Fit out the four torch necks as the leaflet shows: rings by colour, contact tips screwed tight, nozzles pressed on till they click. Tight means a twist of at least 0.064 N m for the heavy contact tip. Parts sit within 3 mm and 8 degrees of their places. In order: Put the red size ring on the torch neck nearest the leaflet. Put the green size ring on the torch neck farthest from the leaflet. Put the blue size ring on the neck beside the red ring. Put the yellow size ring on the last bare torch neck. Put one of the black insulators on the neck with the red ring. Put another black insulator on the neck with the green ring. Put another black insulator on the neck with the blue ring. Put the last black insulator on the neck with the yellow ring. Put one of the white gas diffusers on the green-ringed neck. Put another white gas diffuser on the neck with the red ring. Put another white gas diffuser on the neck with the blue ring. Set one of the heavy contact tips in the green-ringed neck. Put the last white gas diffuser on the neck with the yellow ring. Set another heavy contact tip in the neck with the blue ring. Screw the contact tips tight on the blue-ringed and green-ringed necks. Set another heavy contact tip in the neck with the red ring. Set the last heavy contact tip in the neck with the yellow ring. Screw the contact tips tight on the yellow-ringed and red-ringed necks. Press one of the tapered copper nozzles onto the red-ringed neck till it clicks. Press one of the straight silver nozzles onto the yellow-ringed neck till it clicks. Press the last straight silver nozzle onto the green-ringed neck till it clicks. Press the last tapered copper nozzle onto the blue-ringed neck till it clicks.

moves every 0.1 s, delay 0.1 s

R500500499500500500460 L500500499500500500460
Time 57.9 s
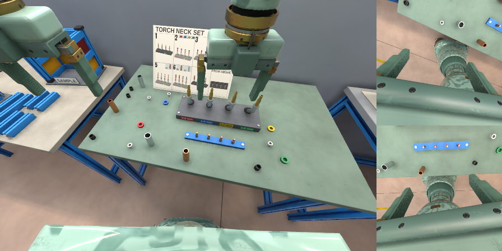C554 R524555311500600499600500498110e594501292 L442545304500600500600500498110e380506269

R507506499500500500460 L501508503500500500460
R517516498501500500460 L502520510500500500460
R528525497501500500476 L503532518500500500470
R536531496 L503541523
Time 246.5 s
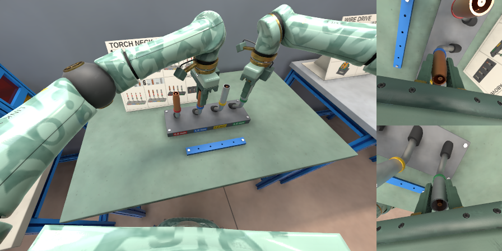C554 R557589353500600500567500574025e603528297 L514588343500600501465499593024e451545309

R501499500 L501498500
R501498500
hold
hold
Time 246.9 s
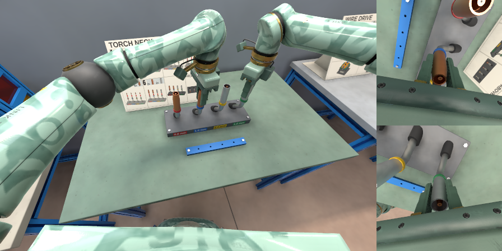C554 R557589352500600500567500574025e603528296 L514587342500600500465500593024e451544309

hold
R501498500500500500518 L500498500500500500519
hold
hold
hold
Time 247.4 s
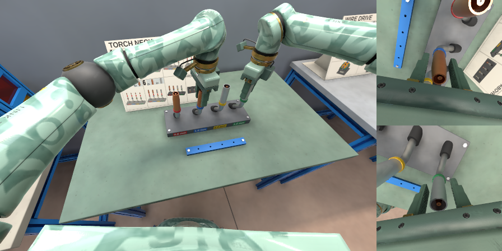C554 R557589353500600500567500574043e603528296 L514587343500600500465500594039e451544309

R499497499 L500497500
R499492499 L500492500
R500482499 L500483499
R500471499 L499473499
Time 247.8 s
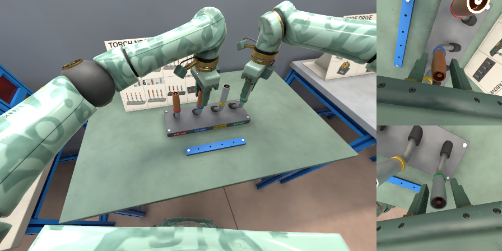C554 R557587353500600500567500574043e602527296 L514586343500600500465500593043e451543309

R504461498500502500500 L495464497500501500500
R512455497500505500500 L487456494500502500500
R525463497500509500500 L476459489500503500500
R539481495500515500500 L464470483500504500500
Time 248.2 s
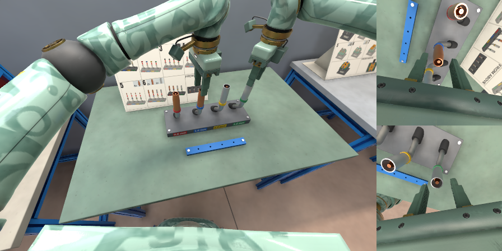C554 R560572352500600500570500572043e603519294 L511571342500600500466500594043e449533309

R549498494500518500500 L455486480499505500500
R552508494500519500500 L451500479498506500500
R547512495500517499500 L450509479499506501500
R537512496500514499500 L450514478499506501500
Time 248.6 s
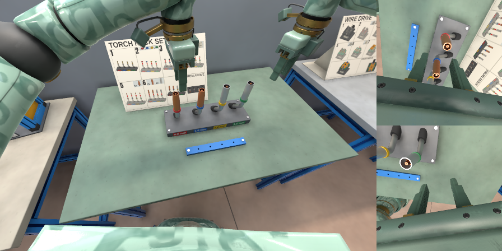C554 R579568350499600500585500553043e613519287 L494564334501600501473499596043e428529308

R524508497500509500500 L451517478498506500500
R510504498 L451518479498506500500
L457513481499505501500
R499499499500500499500 L467504485499504501500
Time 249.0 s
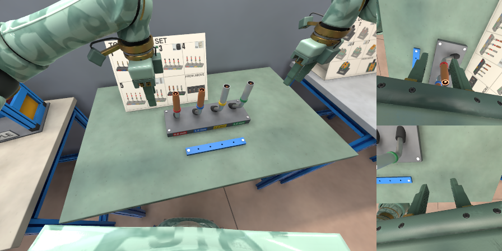C554 R590572349499600500592501540043e618521283 L473570325501600501481499598043e407536301

L480498491
R501500500 L491498496
hold
hold
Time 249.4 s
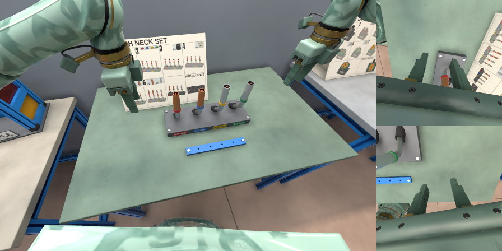C554 R590572349500600500592500540043e618521283 L463571321500600500485500599043e398536296

L500500499
hold
hold
hold
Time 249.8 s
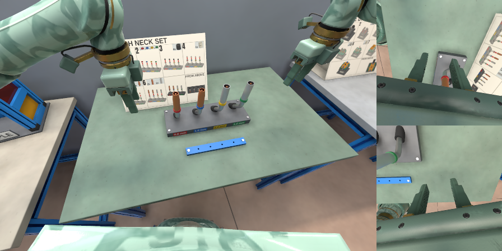C554 R590572349500600500592500540043e618521283 L463571321500600500485500599043e398536296

hold
hold
hold
hold
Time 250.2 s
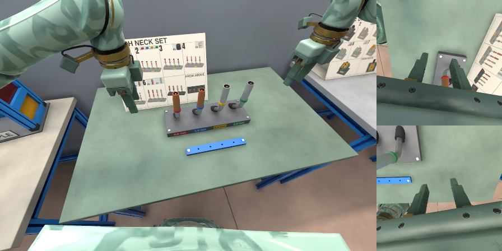C554 R590572349500600500592500540043e618521283 L463571321500600500485500599043e398536296

done
